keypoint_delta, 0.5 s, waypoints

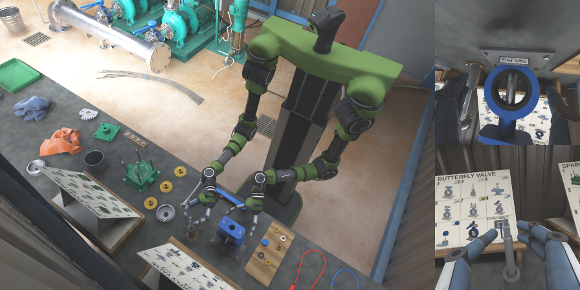R -76 1203 520, -59 -1 -81, -81 0 59, 32, tips 0 -25 145, 12 23 147, -12 23 147. L 152 1314 548, -62 54 -57, 71 6 -71, 126, tips 0 75 146, 12 -74 146, -12 -74 147. Base. Camera 2207, 3 79 62, 100 -3 0

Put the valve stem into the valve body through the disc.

R499500499491500507507500495t500505500i500495500m500495500 L525485510487499513513501487t500487500i500514500m500513500 B500500500
